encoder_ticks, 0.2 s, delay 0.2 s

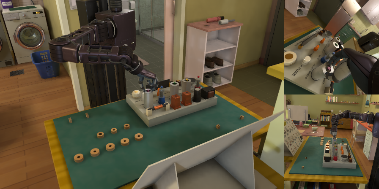R joints 93 74 -97 113 106 -51 -30, 438 -220 146, 2 1 -100, 47 88 1, 27, tips 11 20 103, 19 59 104, 5 61 105, -8 35 51, -18 34 47. Torso joints 630. Base. Camera 1036 -938 640, -58 65 -49, 76 65 -4
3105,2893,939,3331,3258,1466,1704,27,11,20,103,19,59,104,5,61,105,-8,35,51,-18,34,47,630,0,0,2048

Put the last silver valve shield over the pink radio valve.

3123,2895,955,3335,3269,1430,1716,48,13,5,104,20,75,105,5,75,106,-8,34,55,-17,33,48,629,0,0,2048
